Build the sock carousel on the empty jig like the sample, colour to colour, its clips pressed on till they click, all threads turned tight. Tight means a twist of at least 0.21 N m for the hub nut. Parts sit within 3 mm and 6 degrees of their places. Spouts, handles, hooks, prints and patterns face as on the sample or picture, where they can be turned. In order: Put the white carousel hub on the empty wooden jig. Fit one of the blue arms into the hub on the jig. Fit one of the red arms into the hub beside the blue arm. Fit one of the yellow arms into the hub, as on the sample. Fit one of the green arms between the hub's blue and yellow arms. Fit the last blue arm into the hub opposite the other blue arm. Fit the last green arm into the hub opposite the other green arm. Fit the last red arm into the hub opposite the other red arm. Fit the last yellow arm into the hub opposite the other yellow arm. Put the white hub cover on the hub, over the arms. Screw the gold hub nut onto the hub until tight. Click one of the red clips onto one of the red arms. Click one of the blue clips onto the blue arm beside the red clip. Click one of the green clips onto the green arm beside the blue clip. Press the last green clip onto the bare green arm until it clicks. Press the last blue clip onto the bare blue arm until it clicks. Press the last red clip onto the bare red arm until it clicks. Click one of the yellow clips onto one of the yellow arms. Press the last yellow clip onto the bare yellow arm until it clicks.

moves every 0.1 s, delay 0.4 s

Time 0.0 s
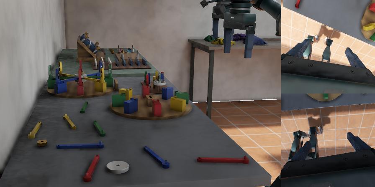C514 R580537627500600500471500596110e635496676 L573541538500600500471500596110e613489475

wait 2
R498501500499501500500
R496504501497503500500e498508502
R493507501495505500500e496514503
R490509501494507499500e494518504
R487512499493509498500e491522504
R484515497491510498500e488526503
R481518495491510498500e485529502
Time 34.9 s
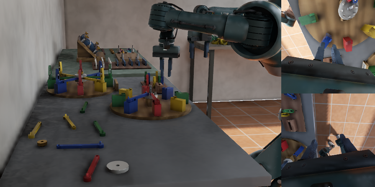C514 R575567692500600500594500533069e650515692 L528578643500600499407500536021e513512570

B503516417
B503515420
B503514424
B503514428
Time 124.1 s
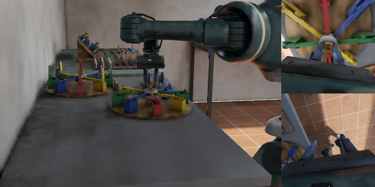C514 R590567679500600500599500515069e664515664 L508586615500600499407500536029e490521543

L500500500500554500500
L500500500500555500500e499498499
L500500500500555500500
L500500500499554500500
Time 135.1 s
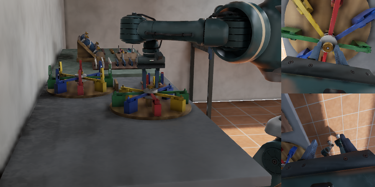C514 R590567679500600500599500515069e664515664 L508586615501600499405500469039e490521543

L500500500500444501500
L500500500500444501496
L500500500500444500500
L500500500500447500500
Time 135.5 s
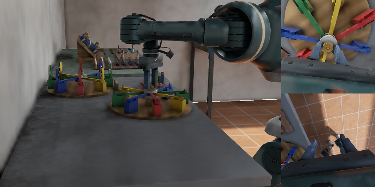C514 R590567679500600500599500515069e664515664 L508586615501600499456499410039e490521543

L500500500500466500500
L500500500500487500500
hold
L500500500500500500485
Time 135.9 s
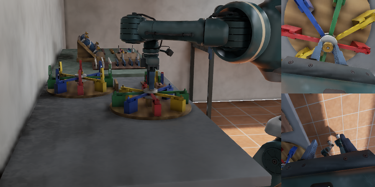C514 R590567679500600500599500515069e664515664 L508586615501600499534499406035e490521543

hold
hold
hold
hold
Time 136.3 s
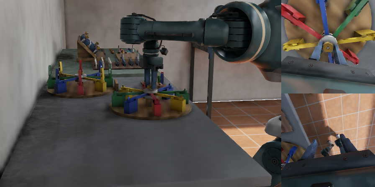C514 R590567679500600500599500515069e664515664 L508586615500600499553499415035e490521543

hold
Re500500500 L500500500500523500500e500496500
L500500500500545500500
L500500500500555500500
L500500500500556500500
L500500500500556500500
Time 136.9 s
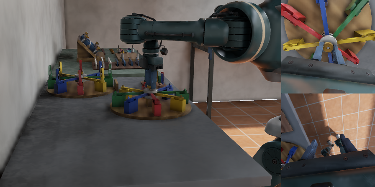C514 R590567679500600500599500515069e664515664 L508586615500600499551499414029e490521543

L500500500500556500500
L500500500500556499500
L500500500500556499500
L500500500500556500500e499499500
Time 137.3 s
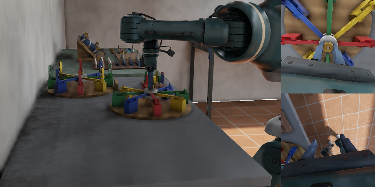C514 R590567679500600500599500515069e664515664 L508586615500600499475499403029e490521543

L500500500500556500500
L500500500500556500500
L500500500500556500500
L500500499500556500500
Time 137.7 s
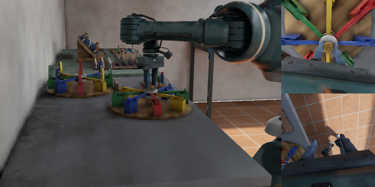C514 R590567679500600500599500515069e664515664 L508586615500600499413500451029e490522543

L500500499500556500500
L500500500499556500500e500498501
L499500500499556500500
L499500500499556500500
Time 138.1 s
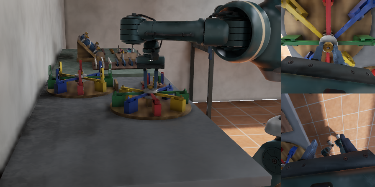C514 R590567679500600500599500515069e664515664 L508586615500600500404500529029e490522543

L499501500500557500500
L499501500500556500500
L499501500500556500500
L499500500500556500500
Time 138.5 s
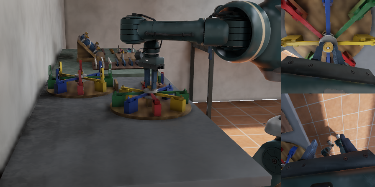C514 R590567679500600500599500515069e664515664 L508586615500600499445501584029e490522543

L499500500500556500500e500498502
L499501500500557500500
L500501500500556501500
L500501500500556501500
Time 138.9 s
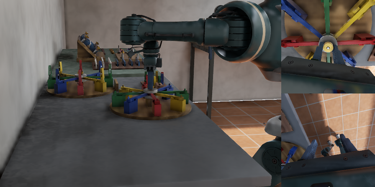C514 R590567679500600500599500515069e664515664 L508586615501600500523500597029e490522542

L500500500500552500500
L499500500500534500500
L499500500500514500500
hold
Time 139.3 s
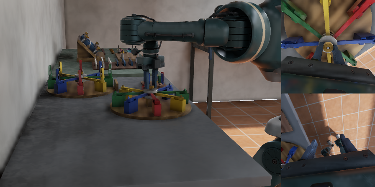C514 R590567679500600500599500515069e664515664 L508586615500600500591500542029e490522542

hold
L500500500500500501510
hold
hold
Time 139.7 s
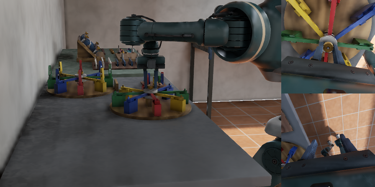C514 R590567679500600500599500515069e664515664 L508586615501600500600499503029e490523542

hold
L500500501500496500500
L500500501500478500500
L500500500500457500500e500497502
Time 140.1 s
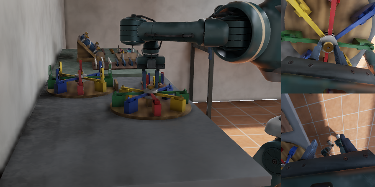C514 R590567679500600500599500515069e664515664 L508586615500600500600500503039e490522542

L500500500500446500500
L500500500500444500500
L500500499500444500500
L500500500500444500500
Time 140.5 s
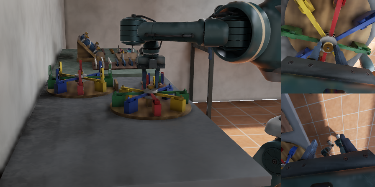C514 R590567679500600500599500515069e664515664 L508586615500600499594500533039e490522543

L500500500500444500500e500498501
L500500500500444500500
L500500500500444500500
L500501500500444500500
